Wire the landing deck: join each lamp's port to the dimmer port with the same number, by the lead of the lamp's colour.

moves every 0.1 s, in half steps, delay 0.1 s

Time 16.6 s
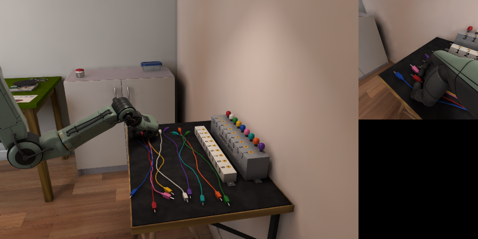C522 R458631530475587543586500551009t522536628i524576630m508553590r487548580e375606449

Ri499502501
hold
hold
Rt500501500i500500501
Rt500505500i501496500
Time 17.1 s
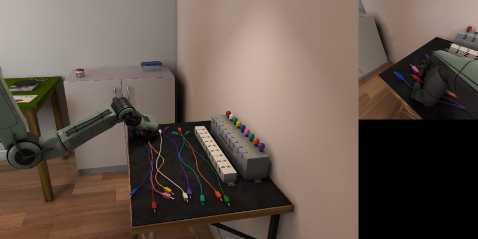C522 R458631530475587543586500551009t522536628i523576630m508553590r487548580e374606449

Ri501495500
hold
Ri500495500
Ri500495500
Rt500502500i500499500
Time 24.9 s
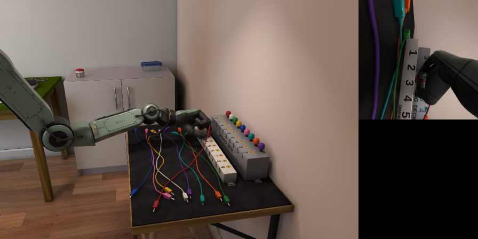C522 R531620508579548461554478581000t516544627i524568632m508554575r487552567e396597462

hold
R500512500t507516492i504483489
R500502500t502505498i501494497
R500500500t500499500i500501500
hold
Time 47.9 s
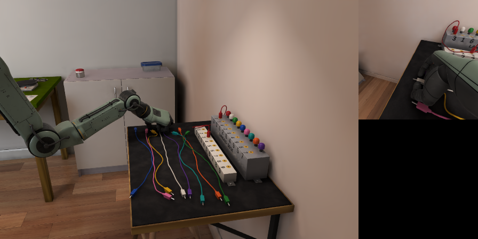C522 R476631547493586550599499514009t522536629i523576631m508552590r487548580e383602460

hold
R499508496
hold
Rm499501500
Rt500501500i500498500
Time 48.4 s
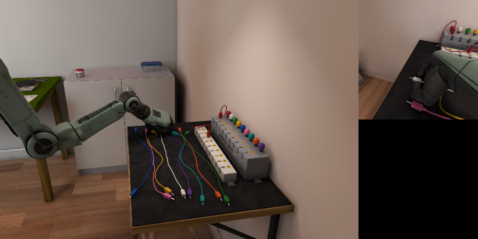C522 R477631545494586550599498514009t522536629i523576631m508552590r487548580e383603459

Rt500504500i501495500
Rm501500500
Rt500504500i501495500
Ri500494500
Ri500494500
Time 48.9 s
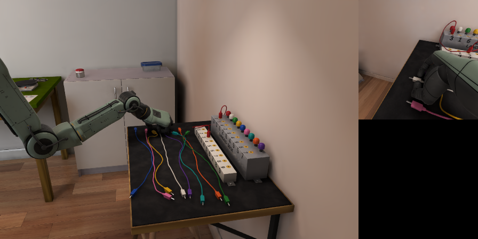C522 R477631545494586550599498514003t523540629i525572631m508553589r487548580e383603459

Rt499503500i500494500
Rt500502498i501496498
Rt501511494i502489493m500500497r500500497
Rt503520489i504481488m500500496r500500496
Rt503522488i504479486
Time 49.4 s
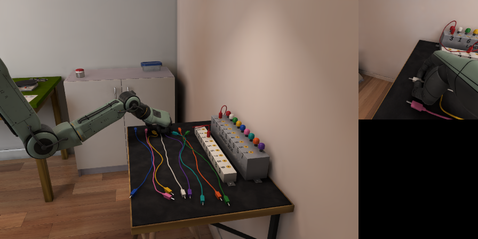C522 R477631545494587550599498514000t522541628i525567631m508553589r487548579e383603459

Rm500500496r500500497
Rm500500496r500500497
Rm500500496r500500497
Rm500500496r500501497
hold
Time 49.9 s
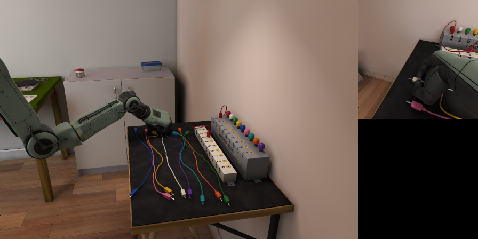C522 R477631545494587550599499514000t522542629i525567631m508553582r487549574e383603459

Rt503522488m500500496r500501497
hold
Ri504479486m500500497r500501497
hold
hold
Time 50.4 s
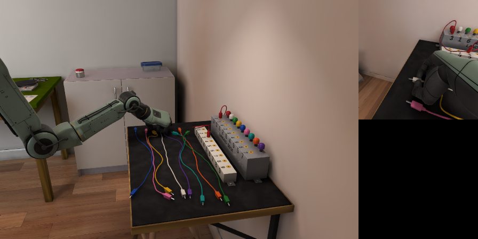C522 R477631545494586550599499514000t522542629i525567631m508553577r487550570e383603459

Rm500501499r500501498
R499498498498500501500
R499478498494498498500
R504458499491496494500
R515456498484492490500t503519490i504481488
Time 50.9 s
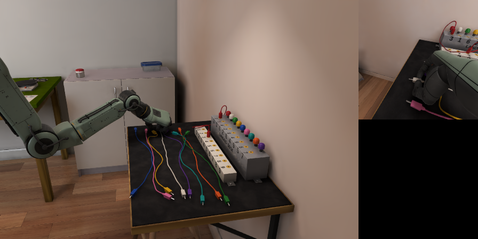C522 R477629544494587548599499515000t521542629i524567632m508554576r487552567e383603460

R522462496479490486500t502515493i503484491m500500499r500501499
R526468495476490483500t502511495i502488494m500500498
R529472493472488480500m500500499
R529472493472488480500i501489493r500500501
R529472493472488480500
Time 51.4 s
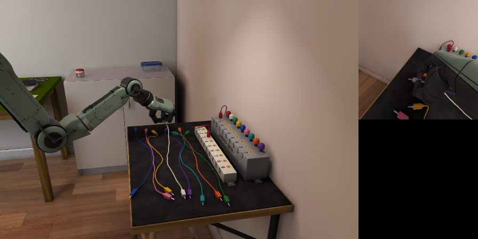C522 R483619542504596529596489525000t521542629i524567632m508554574r487553566e389599465

R531472494472488480500
R529474493472490480500
R529474493474490481500
R527476491474488481500m500500501r500499500
R527476491473488478500
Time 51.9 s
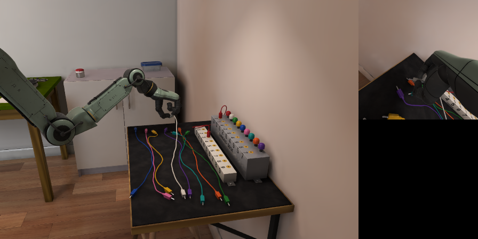C522 R492612539520598505589480540000t521542629i524567632m508554575r486553567e394596471

R528478489473488478500t503513494i503487492
R528480489472488480500t503513493
R527482484472490480500t502512494i502488492
R527484483474490481500t502514493i501486491
R526488480474488481500
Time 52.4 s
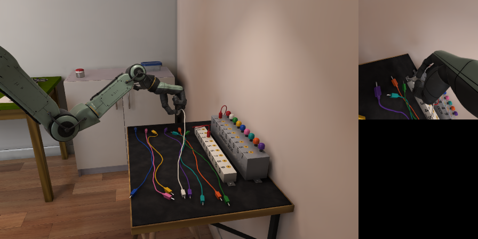C522 R501605535540590483580476556000t522542629i526567632m508554575r486552567e396594473

R527492478472488480500t502512494i502488493
R525494476472488480500t502514493i503486492
R526496474472488480500t502511495i502489494
R526496472475488479500t503513493i503487492
R526496472475488479500t502513493
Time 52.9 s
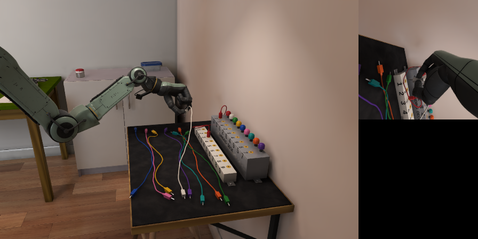C522 R509602528558574466568479570000t522542629i525567632m508554575r486552567e396595472

R531500477476490481500t502513494
R541506492479492484500t502511494i500488493
R550510507481492487500t501511495i499489494
R555514517486494490500t502513494i500487493
R551520520491496494500t502515493i501485491
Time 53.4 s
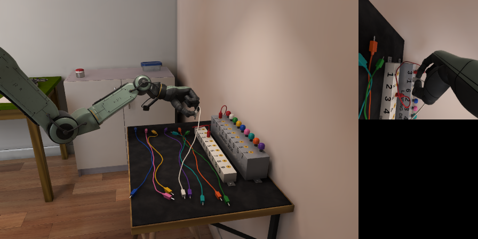C522 R520602524572555458558485580000t522542629i526567632m508554575r487552567e397594471

R531532515495496497500t503517491i501483489
R512540507499498498500t503519489i500482487
R501544502
R500538500t504515492i502485490m500500499r500501499
R500520500t504511494i502489493
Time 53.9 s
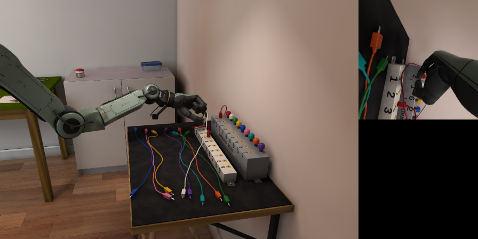C522 R528611527575550457556487582000t521542629i525567632m508554575r487552567e401591474

Rt503511495i502489494
hold
hold
Rm500500501r500499501
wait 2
R499502502490500506500
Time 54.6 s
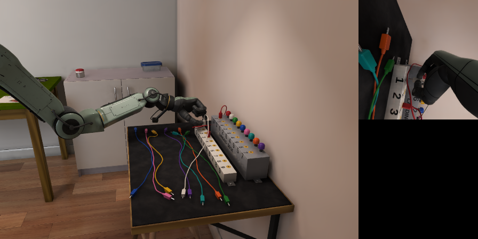C522 R528614527575550457555487582000t522542629i524567632m508554575r487552567e401592473

R499506502481500509500
R499508502t502513494i503488493
R498510501497500503500t502512494i502489493
R498508499
R501510498t502513493i501487492
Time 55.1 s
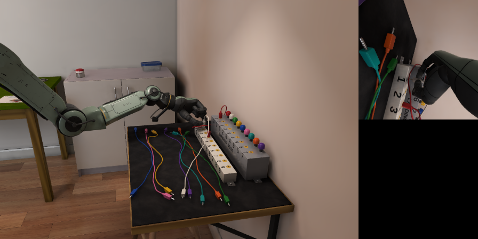C522 R528615527573550453556496583000t522542629i525567632m508554575r487552567e403590475

Rt502511495i502489494
R500504500t502512494i502488493
Rt502514493i503486492
Rt503516491i504484490
R501504498t503520489i504481488
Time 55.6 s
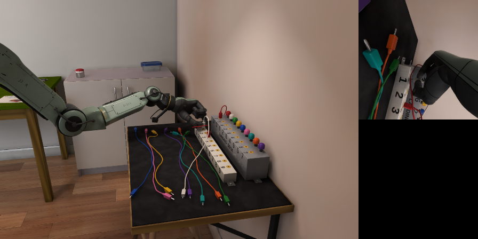C522 R528616527573550453556496583000t522542629i524567632m508554575r487552567e403590475

R501510498501500498500t504522487i505479486
R498518499503500497500i505478485
R498522499505500497500
R498526499507500498500
R499530498507500498500
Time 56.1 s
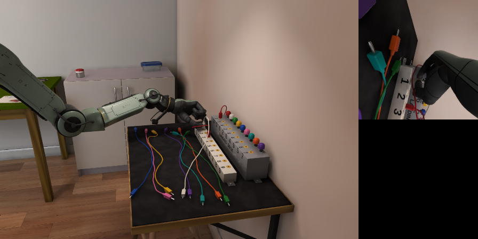C522 R528618527574549455555493583000t520542629i524567632m508554575r487552567e402590475

R498530499505500497500
R501524498503500497500
R501522498
hold
hold
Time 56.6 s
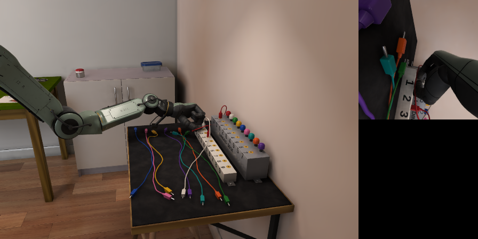C522 R527620527576549457555487583000t520542629i524567632m508554575r487552567e401592474

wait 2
R502512499t505520489i505480487m500499501r500500501
R502502501t503512494i502490493m500499506r500498505
R502500501t502501498i500502497m500499510r500497508
R502498499t502497500i499506499m500499510r500499506
R504490499498500501500t502496500i499507499m500500504r500499507
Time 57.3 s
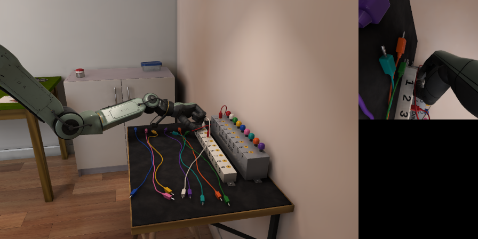C522 R527620527575550457555488583000t521542628i525568630m508553583r487549573e400592473

R507482498495500503500i499505501m500500503r500499506
R507476498493500504500m500500503r500499504
R505476495493500504500m500500503
R505476497495500503500t500501500i500499500m500500502
R505482497495500503500t500501500
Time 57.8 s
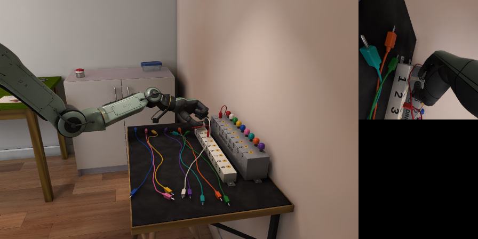C522 R529615526574549454555494583006t522538628i524574631m508552589r487548580e402590475

R505488497497500503500
hold
hold
hold
R499502502t500502500i501496500
Rt500504500i501495500
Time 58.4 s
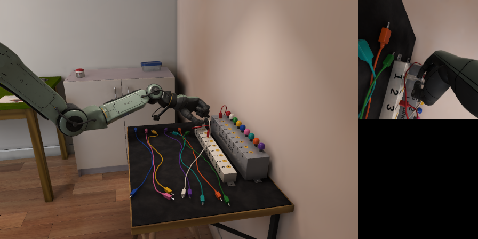C522 R529613526573550454555496583005t522539628i524573631m508552589r487548580e404589475

R500502500i501495500
Rt500503500i500495500
Rt500503500i500495500
Rt500503500i500495500
R500502500t500504500i501495499
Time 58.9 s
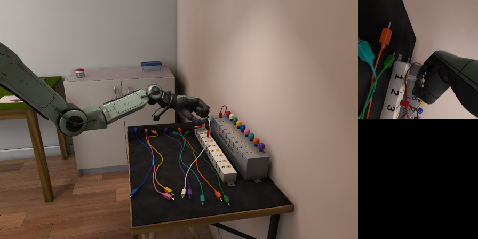C522 R529613526573550454555496583000t522544629i525566631m508552589r487548580e404589475

R500506500t501504498i501495497
R501514498502500499500t502512493i503488492m500500497r500501497
R501522498505500497500t503520488i504481487m500500496r500500496
R499530498505502495500t503521488i504480487
R499538498507502496500m500500496r500500497
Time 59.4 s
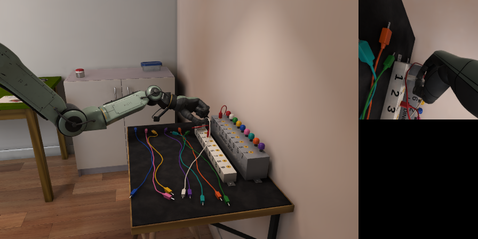C522 R530614526574549455555493583000t522546627i525563630m508552587r487549577e403590475

R497542495504500499500t504519489m500500496r500500497
R498546491502500501500t506517491m500500496r500500497
R498546493m500500496r500501497
R497546495m500500496r500501497
hold
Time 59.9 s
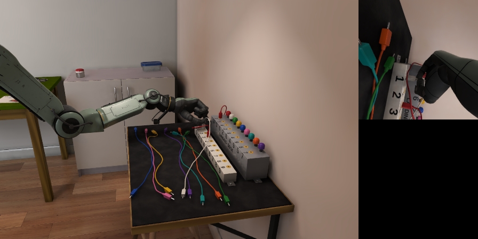C522 R530614526577548458555486582000t519549626i526562629m508553581r487549572e402591473

Rm500501497r500501497
hold
hold
R499524498t506514493i503485490
R499504498t505502499i501498496m500499505r500499504
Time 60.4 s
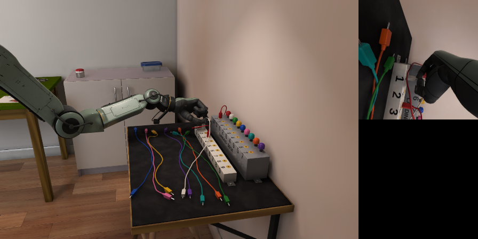C522 R530614526576548458555486582000t519549626i526562629m508554577r487550568e402591473

R499500498t503488503i498513500m500501508r500499506
Rt502485502i497518501m500499512r500499507
Rt503484502i497518502r500499507
R498498501t501490502i499508501r500499506
R490494508t501496501
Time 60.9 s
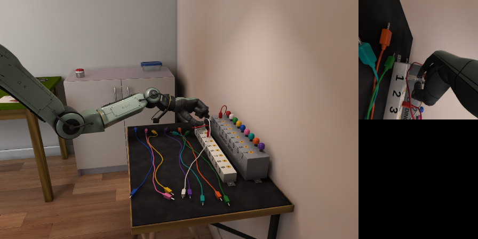C522 R529614526575549457555488582012t522535628i523579630m508552588r487549576e402591473

R478488513r500500501
R464478517t500501500
R458472516500502500500
R466474497502512501500
R477478469503524503500
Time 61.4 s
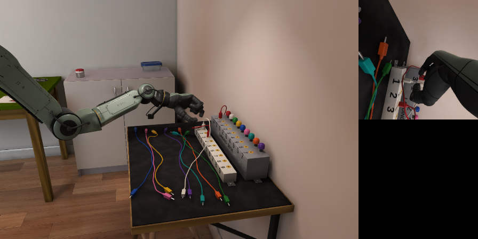C522 R522609529575549456555488582016t522531629i523581631m508552590r487548580e398593474

R485482448503530503500
R490486437503534503500
R491488431503538503500
R494486430504538501500
R494486430504536501500
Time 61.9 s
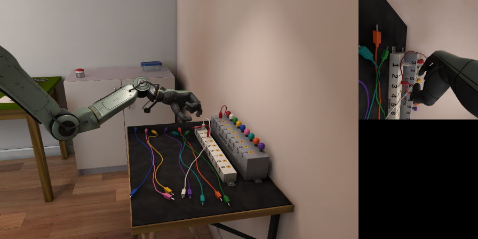C522 R517604515559553439576486563016t522532629i523581631m508552590r487548580e397594474

R494486430503538503500
R494488430505538503500
R494492430505536503500
R494496430503538503500
R494500430503538503500
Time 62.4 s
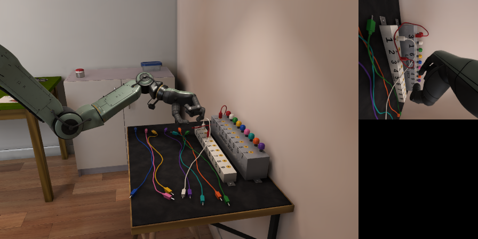C522 R514601495535558426593486533016t522532629i523581631m508552590r487548580e400592474

R494504430503536503500
R494506430503536503500
R496510431503536503500
R496512431503536503500
R494516430503538503500
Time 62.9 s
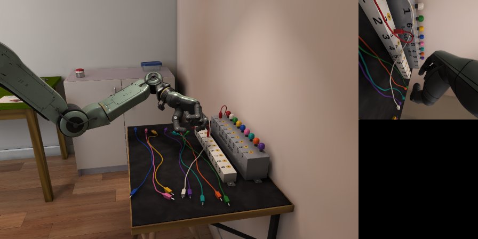C522 R511603475506561421599488498016t522532629i523581631m508552590r487548580e406589473

R493520432505536503500
R495522432506536502500
R494526430504536501500
R494526430503536503500
R494526430505534503500
